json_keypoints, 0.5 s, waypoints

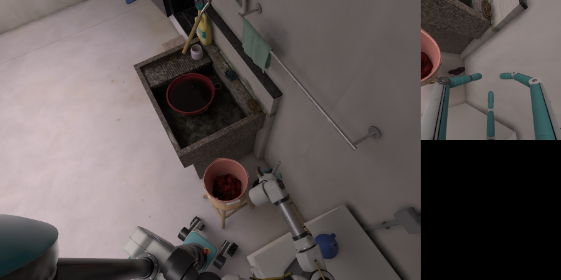R 630 -178 988, 71 3 -71, 40 -84 36, 50, tips 0 -31 200, 27 16 199, -27 15 200. Base. Camera 167 -223 2230, 30 31 -90, 57 -82 -9
{"arm": {"points": [545.2, -182.1, 1072.8, 616.3, -148.6, 975.5, 644.1, -207.7, 1000.7], "thumb": [0.0, -31.4, 199.8], "index": [27.2, 15.8, 199.3], "middle": [-27.3, 15.4, 199.5]}, "base": [0.0, 0.0, 0.000]}

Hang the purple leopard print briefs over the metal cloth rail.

{"arm": {"points": [553.5, -192.4, 1020.6, 612.3, -159.8, 915.3, 642.9, -218.5, 937.3], "thumb": [0.0, -31.5, 199.7], "index": [27.2, 15.9, 199.2], "middle": [-26.7, 15.4, 199.5]}, "base": [0.1, 0.2, 0.000]}
